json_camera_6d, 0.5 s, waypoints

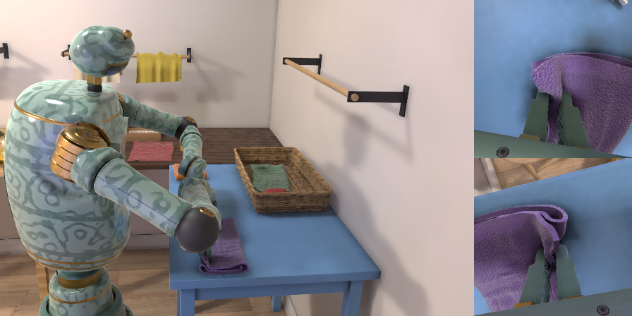R -88 286 1287, 13 93 36, -98 17 -9, 9. L -110 223 1467, 13 93 34, 98 -17 9, 11. Base. Camera 715, 4 -94 -33
{"right": {"position": [-0.088, 0.286, 1.287], "rotation": [0.145, 0.340, -0.929, -0.981, 0.168, -0.092], "gripper": 0.009}, "left": {"position": [-0.110, 0.223, 1.467], "rotation": [-0.139, -0.322, 0.936, 0.981, -0.173, 0.086], "gripper": 0.011}, "base": [0.000, 0.000, 0.000]}

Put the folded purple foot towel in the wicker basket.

{"right": {"position": [-0.082, 0.271, 1.282], "rotation": [0.145, 0.337, -0.930, -0.982, 0.166, -0.092], "gripper": 0.005}, "left": {"position": [-0.105, 0.209, 1.464], "rotation": [-0.148, -0.328, 0.933, 0.981, -0.170, 0.095], "gripper": 0.006}, "base": [0.000, 0.000, 0.000]}
